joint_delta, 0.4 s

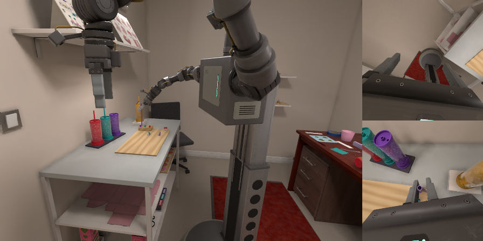R joints 84 95 -106 87 -26 5 86, 470 -714 1032, 67 -2 -75, -2 -100 0, 19. L joints 139 28 -132 88 -77 42 139, 548 320 1300, 0 0 -100, 0 -100 0, 110. Torso joints 855. Base. Camera 461 806 1380, -21 -93 -28, -98 22 2

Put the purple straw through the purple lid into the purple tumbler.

R499499500498500501500496 B500500500
